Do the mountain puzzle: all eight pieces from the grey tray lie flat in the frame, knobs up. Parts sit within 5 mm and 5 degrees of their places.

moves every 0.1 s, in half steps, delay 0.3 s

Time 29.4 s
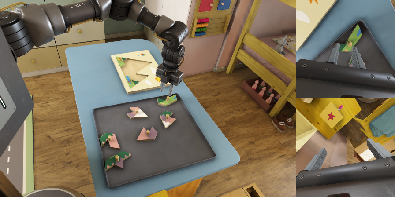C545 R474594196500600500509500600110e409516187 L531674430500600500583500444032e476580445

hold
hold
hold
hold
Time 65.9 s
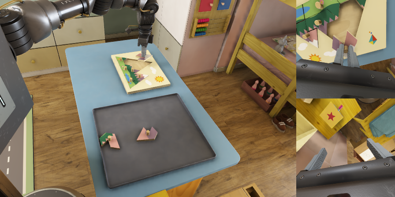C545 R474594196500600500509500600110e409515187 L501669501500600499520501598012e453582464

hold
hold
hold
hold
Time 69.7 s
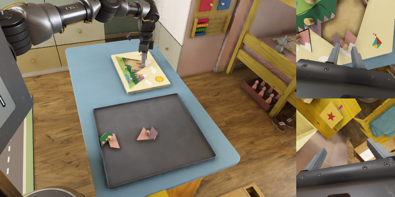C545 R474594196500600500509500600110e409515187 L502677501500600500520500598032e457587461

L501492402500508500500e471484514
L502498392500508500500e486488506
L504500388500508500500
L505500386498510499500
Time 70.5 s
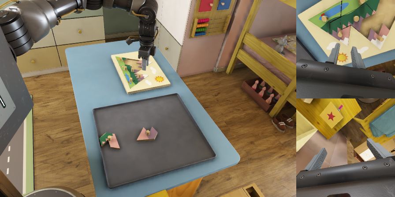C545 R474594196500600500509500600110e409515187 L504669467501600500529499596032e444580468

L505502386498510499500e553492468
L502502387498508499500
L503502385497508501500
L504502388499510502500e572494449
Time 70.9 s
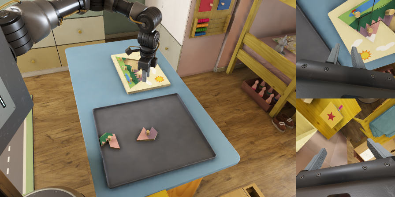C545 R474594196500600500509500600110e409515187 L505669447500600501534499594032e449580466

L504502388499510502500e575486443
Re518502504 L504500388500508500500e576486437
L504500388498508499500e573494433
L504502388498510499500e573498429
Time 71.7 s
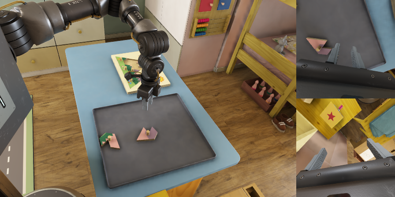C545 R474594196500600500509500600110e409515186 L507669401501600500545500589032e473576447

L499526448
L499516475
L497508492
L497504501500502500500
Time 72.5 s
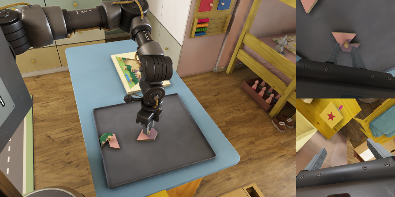C545 R474594196500600500509500600110e409515186 L508675378501600500551500586032e486581430

hold
L498502504
L499502506
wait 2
L497500501
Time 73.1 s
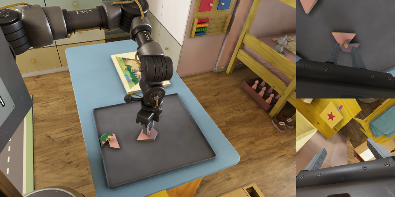C545 R474594196500600500509500600110e409515186 L508675378501600500551500586032e486581430

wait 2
L497508501
L497518501
L497528501
L497532501
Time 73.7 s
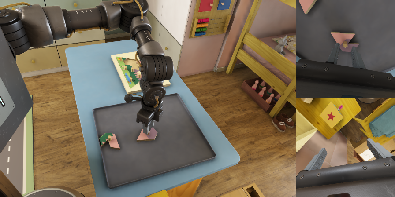C545 R474594196500600500509500600110e409515186 L509675379501600500551500586032e486581430

L497528501
L498518499
L497510501
L497504501
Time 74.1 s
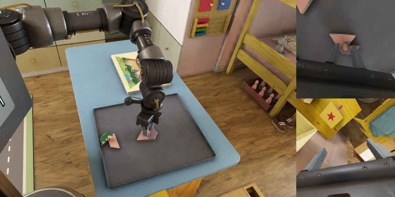C545 R474594196500600500509500600110e409515186 L509680379500600500551499586032e486584429

hold
L497500501500500500468
hold
hold
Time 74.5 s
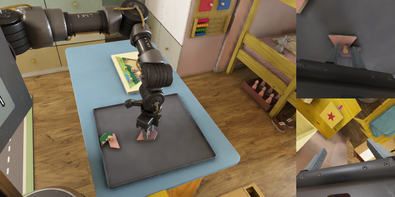C545 R474594196500600500509500600110e409515186 L509682379500600500551500586032e486586429

hold
hold
hold
hold
hold
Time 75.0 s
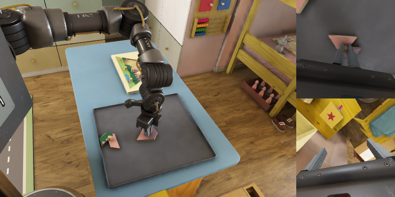C545 R474594196500600500509500600110e409515186 L508682379500600500551500586012e486586429

L497494501
L497486501
L497470501
L496456503
L496444512499502502500e496458507
L495444524499508502500e492440512
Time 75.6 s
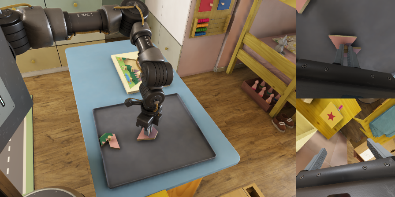C545 R474594196500600500509500600110e409515186 L509680379500600500551499586011e486585429

L490454551500518500500e477450533
L486466578500526500500e460470554
L481480602500532500500e446486569
L479494615500538500500e436496576
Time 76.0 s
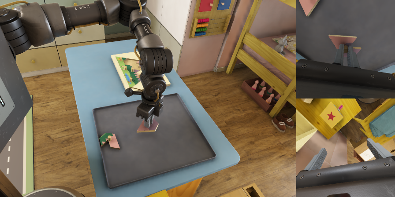C545 R474594196500600500509500600110e409515186 L508668383500600500556500583011e483574434

L479500619500540500500e432500574
L480502617500540500500e436504562
L482500618501540498500
L479502619503540499500
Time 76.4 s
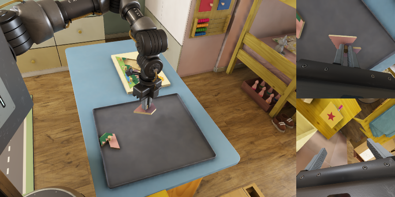C545 R474594196500600500509500600110e409515186 L505666402500600499573500569011e473572447

L479502619503540499500
L482502618500540500500
L479502619500540500500
L480500617500540500500
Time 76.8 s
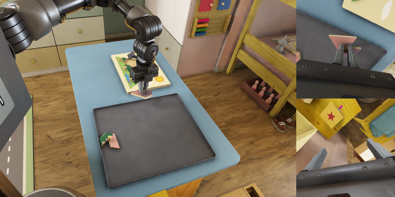C545 R474594196500600500509500600110e409514186 L501665429500600500590500543011e454573463

L480500617503540499500
L480502617503542499500
L480502617501542498500
L481502620501540498500
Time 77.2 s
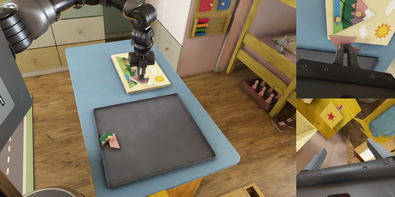C545 R474594196500600500509500600110e409514186 L498665450500600499598501520011e444575468

L482502618501540498500
L482502614502540501500
L484510595502534501500
L489518577503526499500
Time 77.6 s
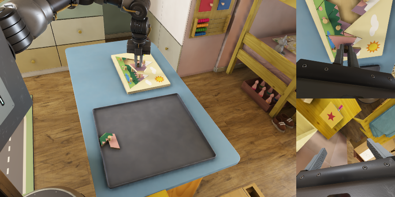C545 R474594196500600500509500600110e409514186 L494666477500600499599500489011e435577472

L492524547503518499500
L497526523
L497520505
L497512501
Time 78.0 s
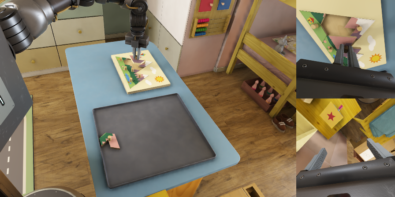C545 R474594196500600500509500600110e409514186 L492668492500600499596500471011e436578472

L498506499
hold
hold
hold
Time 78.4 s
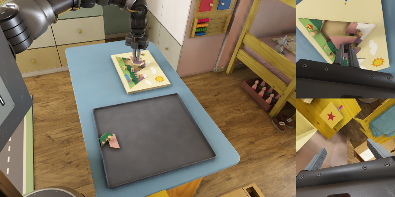C545 R474594196500600500509500600110e409514186 L492672494500600500595500469011e438579471

hold
hold
L496500498
hold
L496500498
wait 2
L498508499
L498516499
L498524499500502500500
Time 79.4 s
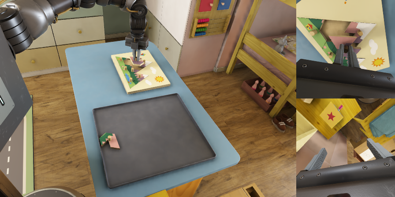C545 R474594196500600500509500600110e409514186 L492672494500600500595500469011e438579471

L498528499
L498524499
L498518499
L496512500
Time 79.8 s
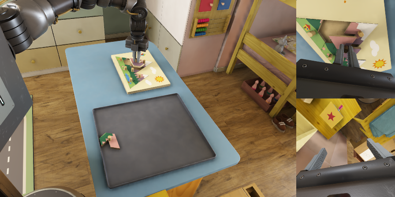C545 R474594196500600500509500600110e409514186 L492675494500600500595500468011e438580471

L496512500
L498512499
L498512499
L498510499
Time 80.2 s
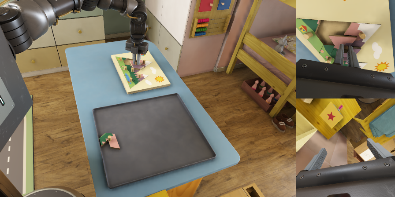C545 R474594196500600500509500600110e409514186 L492678493500600500595500468011e440582470

L500506500
hold
L498502499
hold
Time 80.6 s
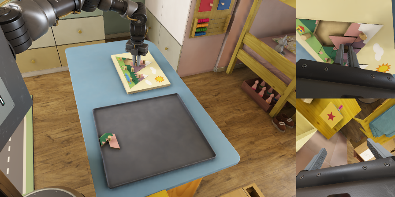C545 R474594196500600500509500600110e409514186 L492680493500600500595500468011e440582470

hold
L496502498500500500521
hold
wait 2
L497498501
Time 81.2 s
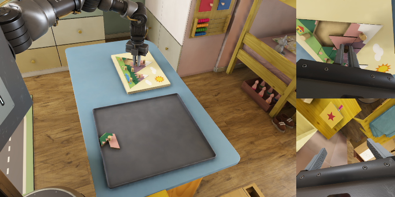C545 R474594196500600500509500600110e409514186 L492681493500600500595500468016e440583470

L497492501
L498480499
L498464499
L495456491
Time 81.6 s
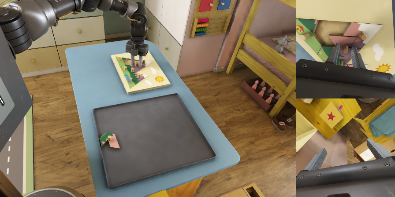C545 R474594196500600500509500600110e409514186 L492681493500600500595500468032e440583470

L493454474
L489464450
L483478425
L482492406
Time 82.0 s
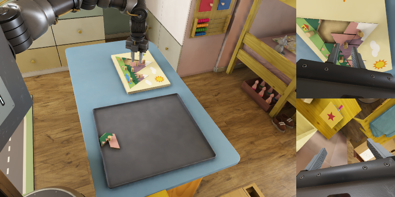C545 R474594196500600500509500600110e409514186 L492674493500600500595500468032e438580471

L480498392
L479502385
L479502385
L478502387
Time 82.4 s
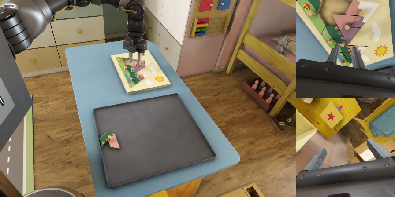C545 R474594196500600500509500600110e409514186 L489669476500600501595500468032e430580474

L479502385
L479504385497498501500
Re516500508 L479504385e559490480
L479502385e568486475
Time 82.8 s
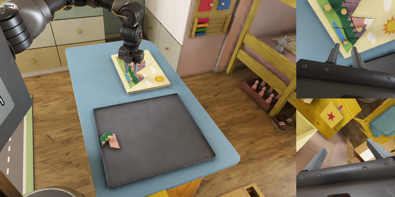C545 R474594196500600500509500600110e409514186 L485668453500600501595500468032e431580473

L480500387
L479502385
L479502385
L479502385
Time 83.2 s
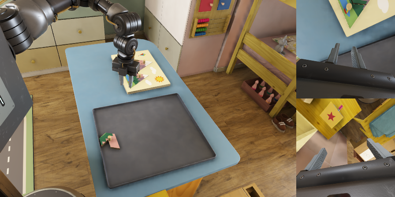C545 R474594196500600500509500600110e409515186 L482669433500600500595500469032e438578471

L479502385e610492425
L478502387e613490411
L478502387
L479508389
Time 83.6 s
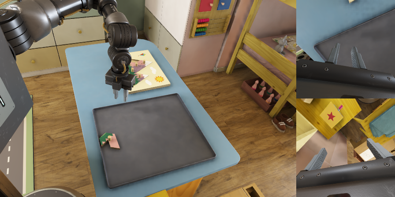C545 R474594196500600500509500600110e409515186 L478669410500600500595500469032e455577462

L479516389
L482524402
L484528423
L489526450
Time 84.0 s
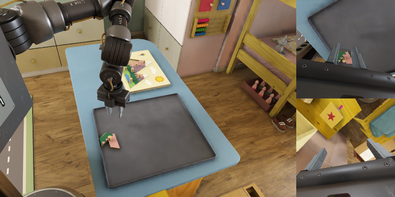C545 R474594196500600500509500600110e409515186 L474670384500600500595500469032e482577436

L493516474
L495510493
L497504501
hold
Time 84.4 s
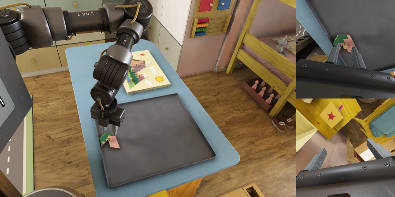C545 R474594196500600500509500600110e409515186 L471674371500600500595500469032e490581423

hold
hold
L497510501e500500500
L499520502e498510499
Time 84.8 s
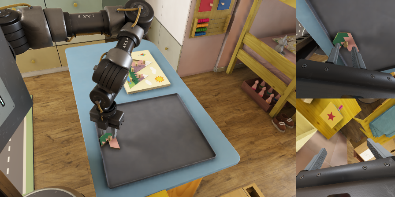C545 R474594196500600500509500600110e409515186 L471675370500600500595500469032e490583421

L500528500
L497532501
L497528501
L497518501
L497508501
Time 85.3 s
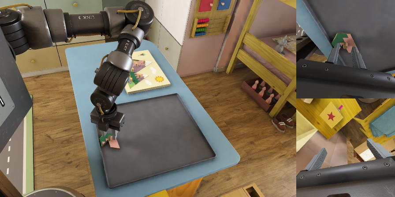C545 R474594196500600500509500600110e409515186 L471678370500600500595500469032e490584421

L497504501
hold
L497502501500500500468
hold
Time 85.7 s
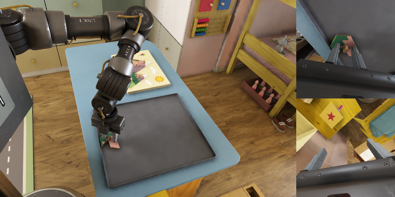C545 R474594196500600500509500600110e409515186 L471682370500600500595500469032e490588421

hold
hold
hold
hold
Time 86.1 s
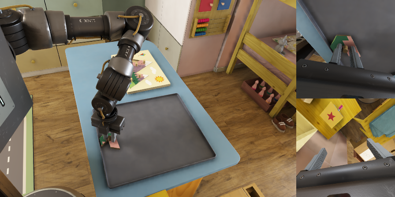C545 R474594196500600500509500600110e409515186 L471682370500600500595500469015e490588421

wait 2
L498494499
L497484501
L497468501
L498456504
L497446510500498500500e495444511
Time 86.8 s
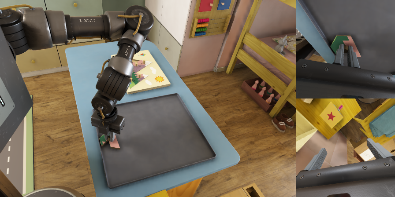C545 R474594196500600500509500600110e409515186 L471681370500600500595500469011e490587421

L497446523500494500500e488430521
L500454549500488500500e468434556
L505466576500484500500
L505484598500480500500
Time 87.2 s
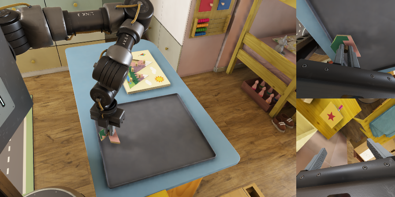C545 R474594196500600500509500600110e409515186 L472672371500600500595500470011e490580422

L506496610500476500500
L508502615500474500500
L505502616500476500500
L506500614503476499500e393510586
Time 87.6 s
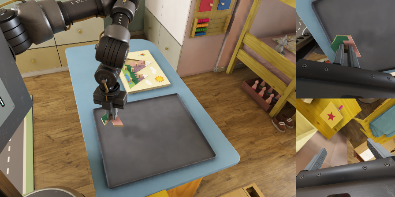C545 R474594196500600500509500600110e409515186 L473666386500600500598500481011e480570438

L506500614503476499500e400510567
L508500611501476498500e405518553
L509502614500476500500
L508504615500474500500
